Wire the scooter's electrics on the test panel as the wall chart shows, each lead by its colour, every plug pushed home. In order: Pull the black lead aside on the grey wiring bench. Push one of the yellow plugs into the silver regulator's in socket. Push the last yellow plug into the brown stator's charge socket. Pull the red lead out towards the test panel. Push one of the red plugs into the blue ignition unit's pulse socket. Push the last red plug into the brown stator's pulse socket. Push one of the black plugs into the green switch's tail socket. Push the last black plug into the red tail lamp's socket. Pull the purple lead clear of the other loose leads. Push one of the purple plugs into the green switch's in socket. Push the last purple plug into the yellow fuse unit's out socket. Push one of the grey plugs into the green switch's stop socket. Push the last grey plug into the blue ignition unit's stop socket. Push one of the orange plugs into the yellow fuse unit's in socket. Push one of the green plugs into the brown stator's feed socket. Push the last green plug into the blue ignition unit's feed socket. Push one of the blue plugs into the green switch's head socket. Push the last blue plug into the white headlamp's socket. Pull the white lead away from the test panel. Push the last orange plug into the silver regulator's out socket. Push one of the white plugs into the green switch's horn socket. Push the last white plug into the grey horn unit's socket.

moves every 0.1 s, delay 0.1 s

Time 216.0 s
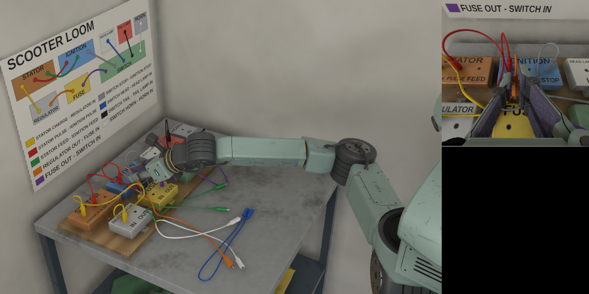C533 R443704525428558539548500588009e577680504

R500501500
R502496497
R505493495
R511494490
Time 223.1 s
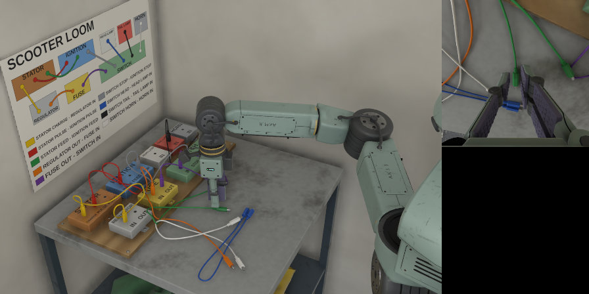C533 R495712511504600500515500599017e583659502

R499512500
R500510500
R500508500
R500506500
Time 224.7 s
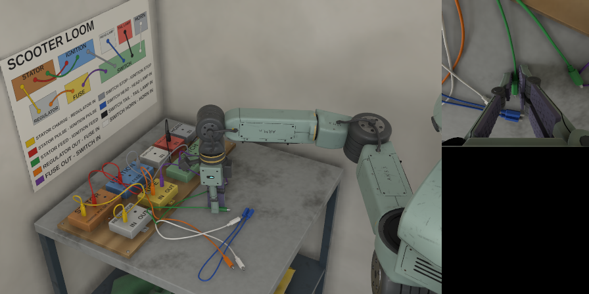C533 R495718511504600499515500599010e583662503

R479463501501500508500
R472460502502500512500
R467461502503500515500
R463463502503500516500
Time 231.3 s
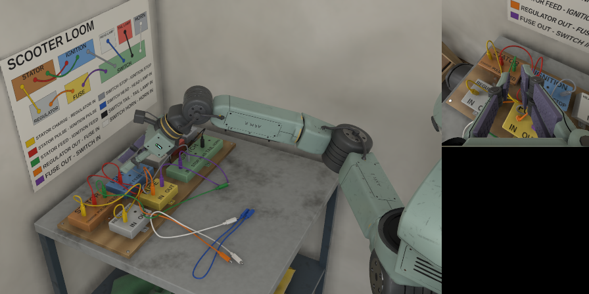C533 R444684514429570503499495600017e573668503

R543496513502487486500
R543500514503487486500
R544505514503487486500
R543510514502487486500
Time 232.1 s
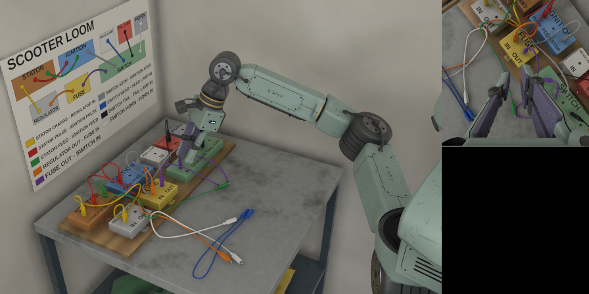C533 R480688525464593489459495591017e582662502

R523539507502491490500
R516536505502494493500
R509529503
R504521501
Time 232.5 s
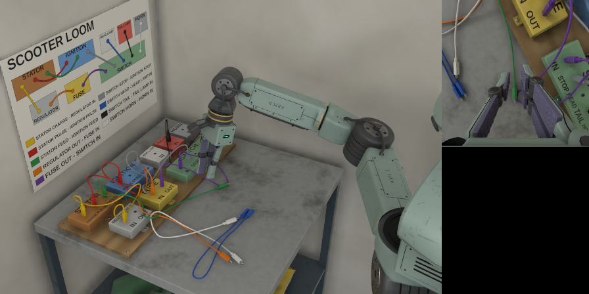C533 R491704529480597488447500585017e584666503

R501511500
R500503500
hold
hold
R499505499504500494500
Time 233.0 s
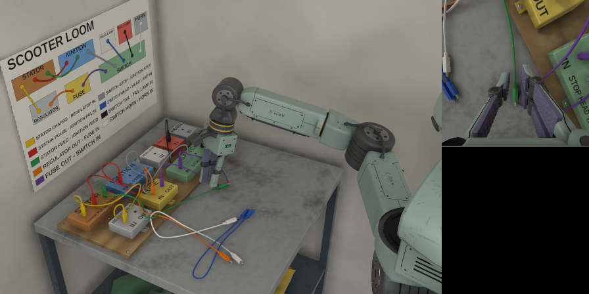C533 R492710530481597488446500584017e585669503

R498509498507500487500
R496510498509500485500
R497510499509501486500
R499511499506501491500
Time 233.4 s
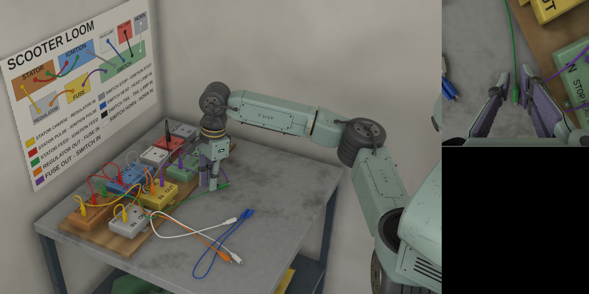C533 R491713529495600497446500584017e579665503

R500510500502500497500
R502507501
R505503503
R509501506
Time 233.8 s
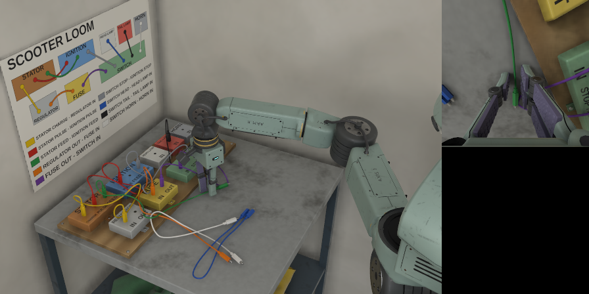C533 R491717529503600502447500585017e575664503

R512501508
R511501507
R509501505
hold
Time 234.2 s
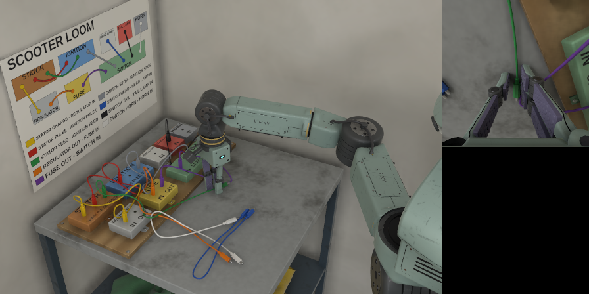C533 R495717532503600502447500585017e579665503

R502501501
R500501500500500500482
hold
hold
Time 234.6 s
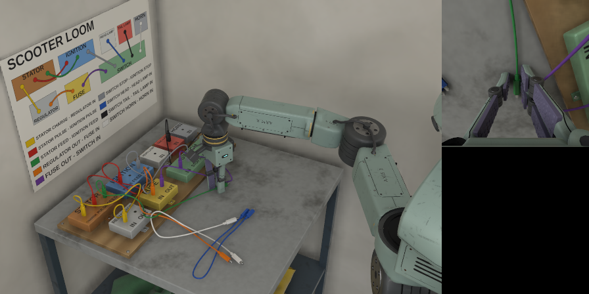C533 R496717532503600502447500585017e580665503

hold
hold
hold
hold
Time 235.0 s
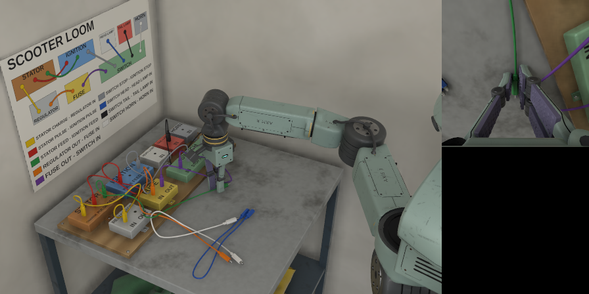C533 R496718532503600502447500585010e580665503

hold
R495485501500502502500
R488469502500505506500
R481458503499509510500
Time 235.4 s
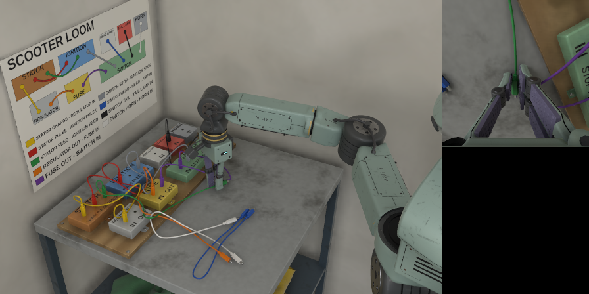C533 R495713533500600502449499586010e580664503

R477456504499512514500
R472454505499515517500
R469456505499516518500
R464460505499516520500
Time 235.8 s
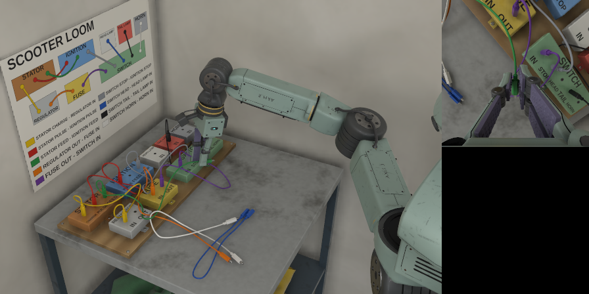C533 R484694534479598502468491594010e578658502

R460467505499517520500
R456475505499518521500e493505501
R453484505500517521500e492511502
R452492505500517521500
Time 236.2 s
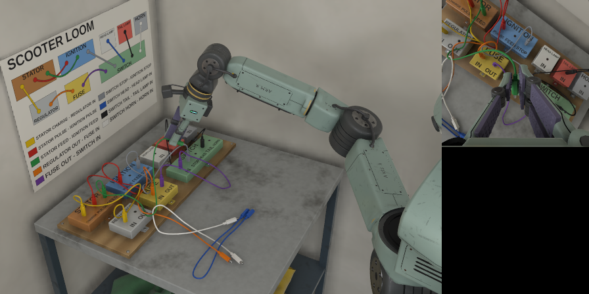C533 R466680536453588509496488599010e575657501

R451496504499518521500
R450499504499518521500
R450504503500517521500
R458519503500516518500
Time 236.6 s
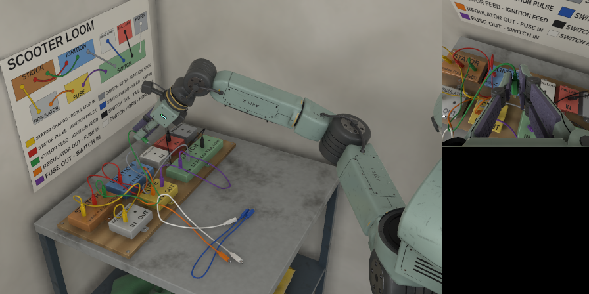C533 R444678538433571522525493597010e570662502

R468534502500513516500
R482541500500507510500
R493541499
R499533499
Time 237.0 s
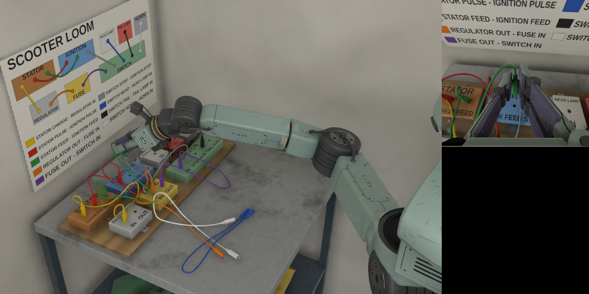C533 R433692539425558533540500592010e566671502

R501524500
R500513500
hold
hold
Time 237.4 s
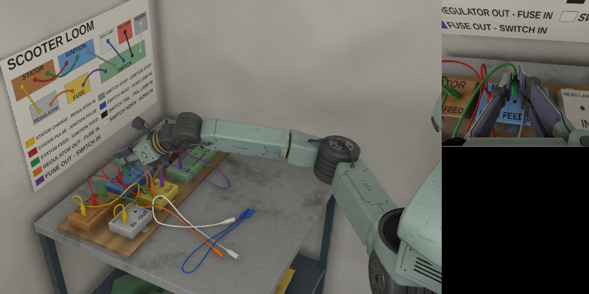C533 R433701539425557533540500592010e567677503

hold
R502503499
R503506499
R503507499
R503506499
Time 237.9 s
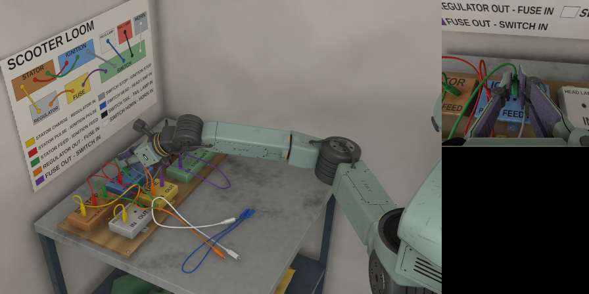C533 R433702538425558533540500592010e568678503

R503506499
R504507498
R506507497
R508506497
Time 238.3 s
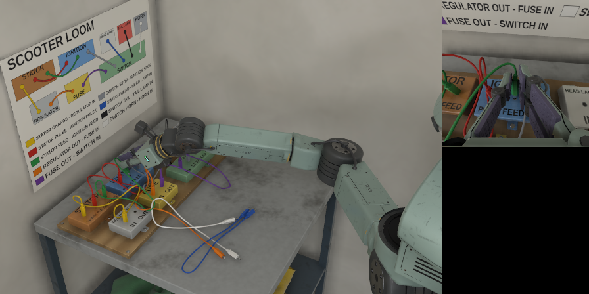C533 R434703538424556533540500592010e569679503

R509506496
R509507496
R508507496
R507505497
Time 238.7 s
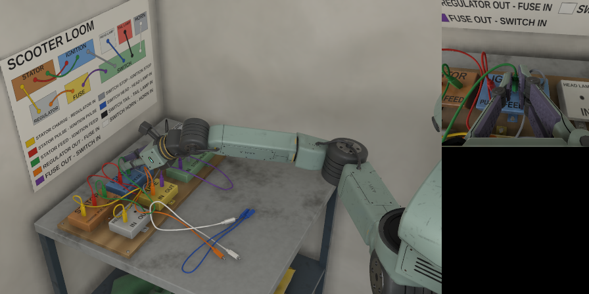C533 R437703537424556533540500592009e572679503

R504506499
R500507500
R499510501
R499513501
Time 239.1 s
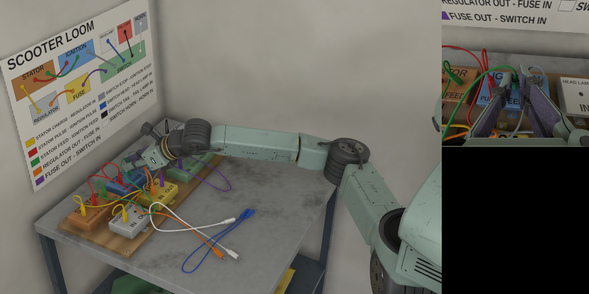C533 R438703536425557533540500592009e573679503

R499515501
R499516501
R499514501
R499515501
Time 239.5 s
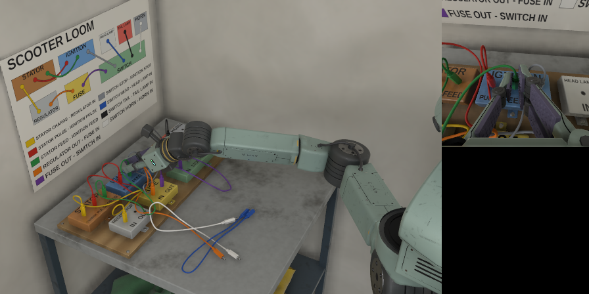C533 R438704536424556533540500592009e573680503

hold
hold
R499508501
R499502501499501498510
R499500501499501498508
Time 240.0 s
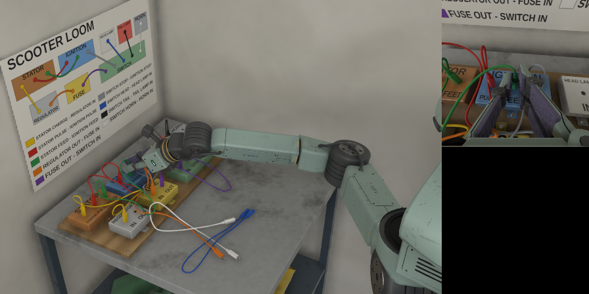C533 R438704536424556533540500592009e573681503

hold
hold
hold
hold
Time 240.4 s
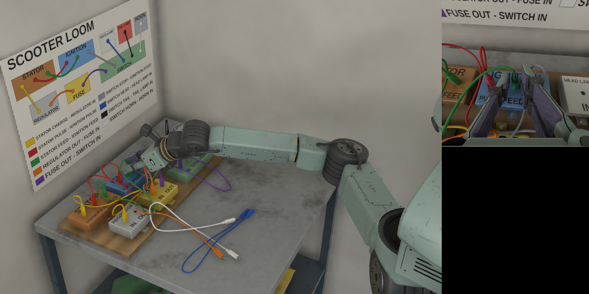C533 R438704536425558533541500591017e572680503

R510489495
R520476491500498498500
R525464490502491493500
R526459490503484488500
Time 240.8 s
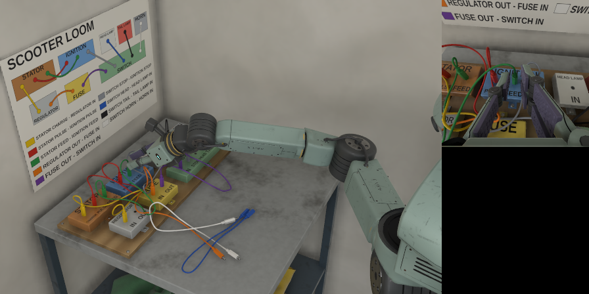C533 R443698534426559532538498592017e576677504

R529461488504481484500
R533468484504480483500
R538479483504479483500
R540491483504479483500
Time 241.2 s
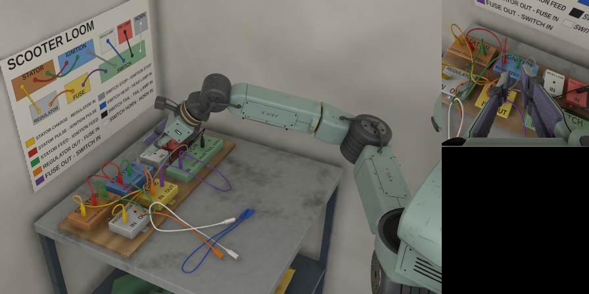C533 R457683528434573517510486599017e582663503

R540499482504478483500
R539504481504479483500
R538509482504479483500
R537513482504479483500
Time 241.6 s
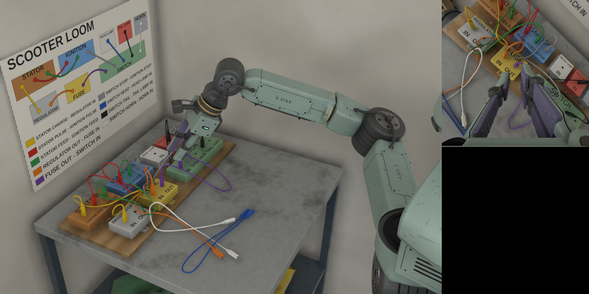C533 R474683521451587505476481595017e588658501

R537516483504479482500
R537518483504479482500
R537520482504479482500
R538522481504479482500
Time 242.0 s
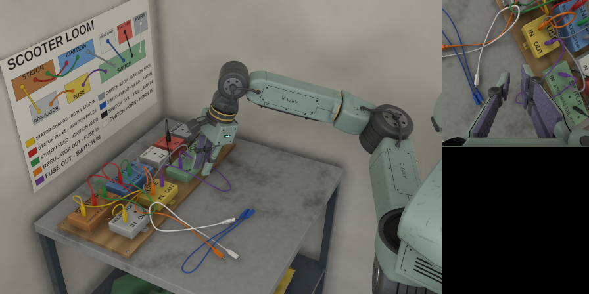C533 R490690514473596499444485581017e592656501

R538525480504480483500
R537527481504481484500
R531529485503485487500
R523529489501490491500
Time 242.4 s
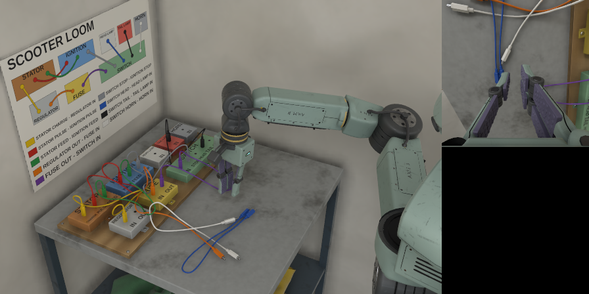C533 R506701506496600502421496561017e597655500

R514527493
R506520497500499499500
R503512499
hold
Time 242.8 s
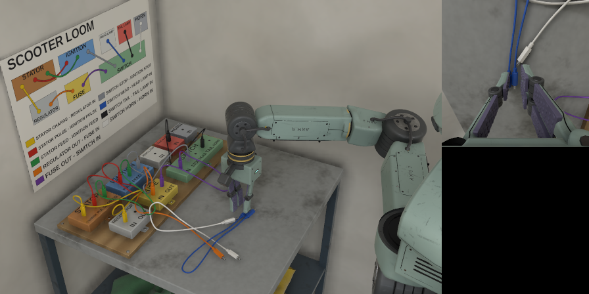C533 R511711503502600503417500556017e600659500

hold
hold
R501502505496500495497
R503503509491501490500e480495503
R504504511490501488500e477487501
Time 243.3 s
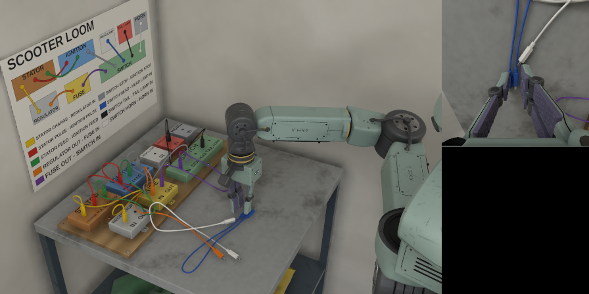C533 R512712504505600500417504556016e599659500

R504504511490501488500e476490501
R504504510490501488500e475493501
R504505510491501489500e476492500
R503506506495500494500e485495500
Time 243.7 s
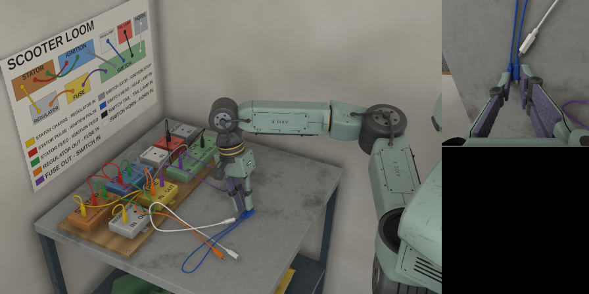C533 R514713509523596485421527555014e588655501

R501507502499500498500
R500507500
R500505500
R499502501
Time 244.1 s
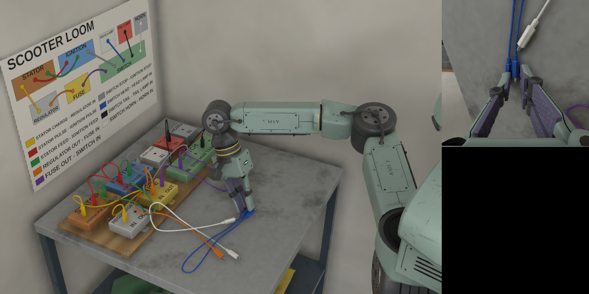C533 R514716510528594480423535554014e584655501

R498501501501500501500
R498501501503500505500
R499502501506500509500
R500503500509500512500
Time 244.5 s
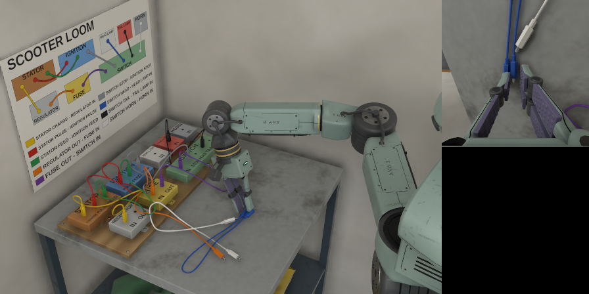C533 R514716511526595482422531555015e586655501

R501505500510500513500
R501506499509500514500e534508496
R502508499509500513486e533512496
R501509499506500508500
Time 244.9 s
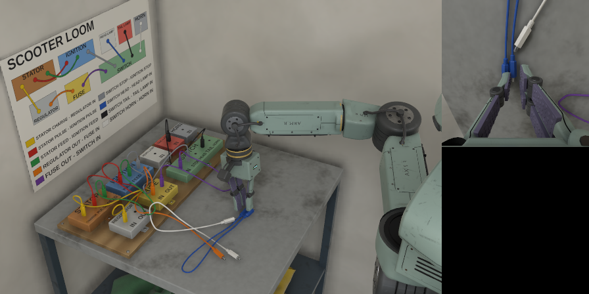C533 R514715511507600495418509557014e598654499

hold
hold
hold
hold
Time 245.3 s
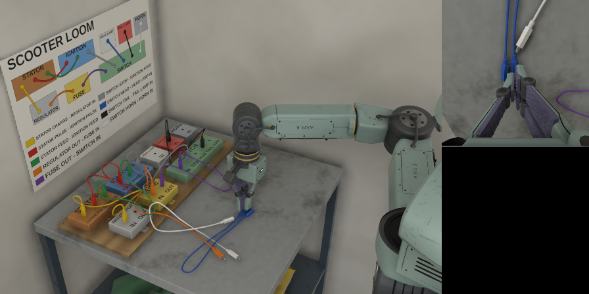C533 R514716511500600500418500557000e603655498

hold
hold
R500508501
R500507505
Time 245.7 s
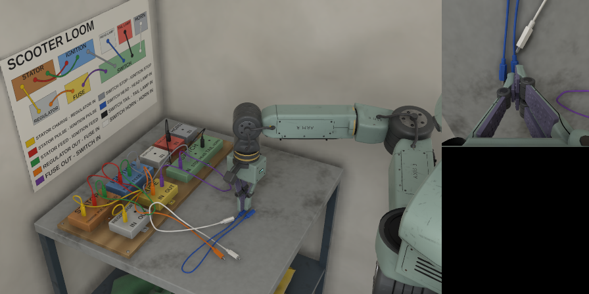C533 R514716511500600500418500557000e604656498

R500505510
R500505515
R501506516
R501507514
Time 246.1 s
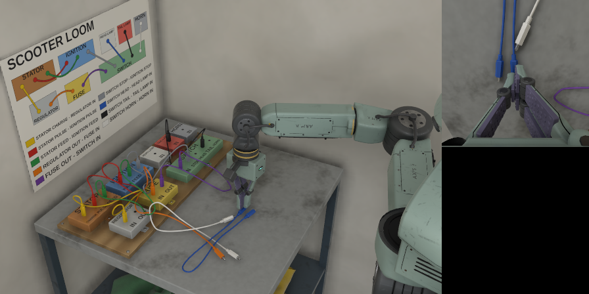C533 R514716513500600499418500557000e603656499

R501508510501500500517
R501508506
hold
hold
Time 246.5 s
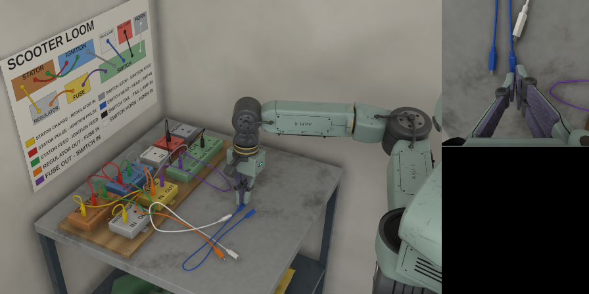C533 R514715517499600500418500557005e603657499

hold
hold
R499505502
R499501502
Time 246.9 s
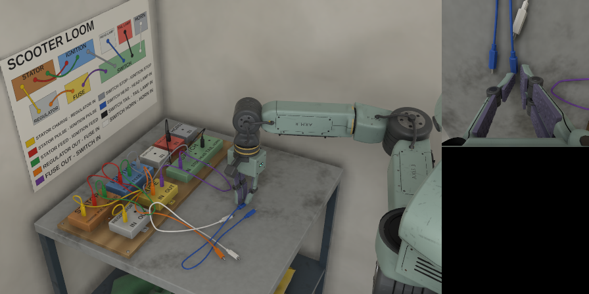C533 R515716517500600500418500557015e603657499

R499495501
R496491495502501499500
R492488489503500498500
R490491486502500498500
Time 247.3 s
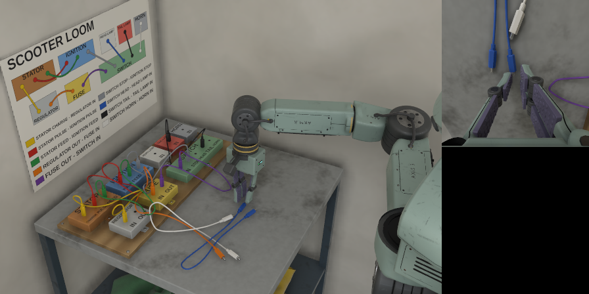C533 R514714517500600501418500558016e602655499

R490495487
R494498492
R498500497
hold
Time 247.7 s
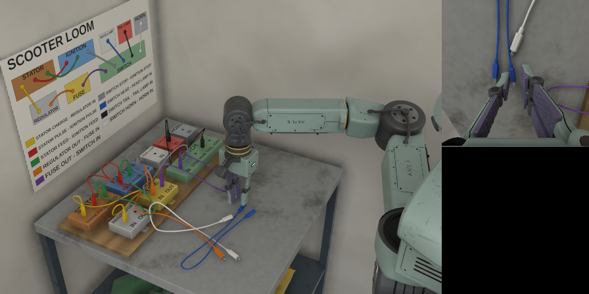C533 R510711512502600503418500558017e598652499

hold
R500505494500492500500
R501510490500486500500
R501512492500491500500
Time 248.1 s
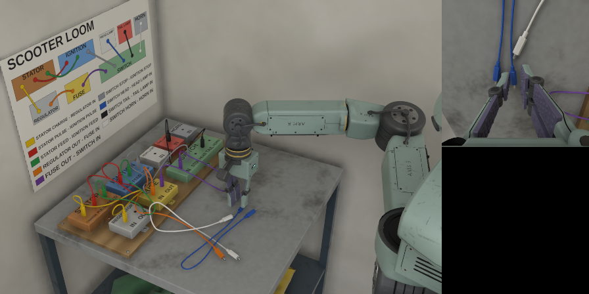C533 R510713510502600503414500551017e599653499

R500511497500497500500
R500509500
R500507501
hold
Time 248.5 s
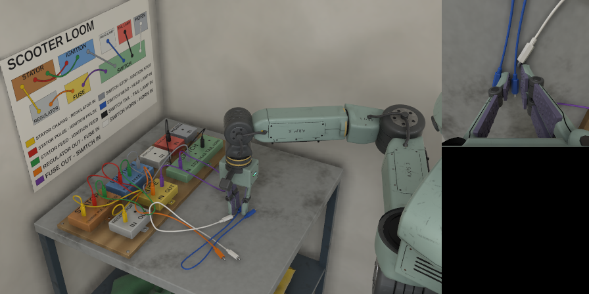C533 R510717509502600503411500546017e599655499

hold
R500501500500500500483
hold
hold
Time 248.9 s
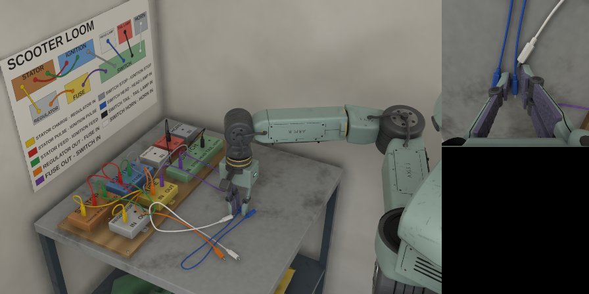C533 R510717509502600503411500546016e599656499

hold
hold
hold
hold
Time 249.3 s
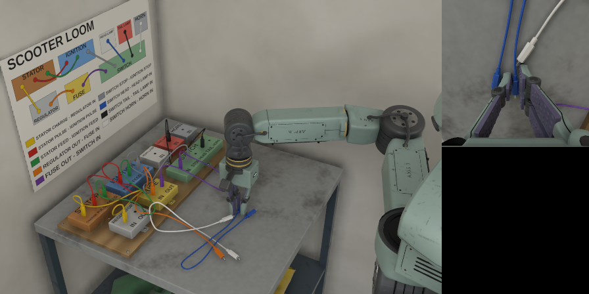C533 R510718509502600503411500546010e599656499

hold
R496486505499505504500
R491472512498511508500
R486467519497516512500
